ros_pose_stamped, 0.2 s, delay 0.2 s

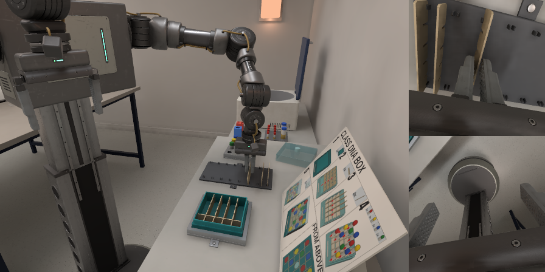R 380 -159 1242, 0 0 -100, -8 -100 0, 110. L 490 385 899, 0 0 -100, -91 -41 0, 10. Base. Camera 895 -341 1391, -60 70 -39, 76 65 -3
right_pose: {position: {x: 0.3802, y: -0.1595, z: 1.2418}, orientation: {x: -0.999, y: 0.040, z: 0.002, w: 0.002}}
right_gripper: {position: 0.1100}
left_pose: {position: {x: 0.4901, y: 0.3846, z: 0.8988}, orientation: {x: 0.839, y: -0.544, z: 0.000, w: 0.000}}
left_gripper: {position: 0.0096}
base: {forward: 0.0000, left: 0.0000, turn_left: 0.000}

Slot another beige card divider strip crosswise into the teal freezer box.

right_pose: {position: {x: 0.3800, y: -0.1602, z: 1.2418}, orientation: {x: -0.999, y: 0.040, z: 0.002, w: 0.002}}
left_pose: {position: {x: 0.4913, y: 0.3836, z: 0.8989}, orientation: {x: 0.839, y: -0.544, z: 0.001, w: -0.001}}
left_gripper: {position: 0.0000}
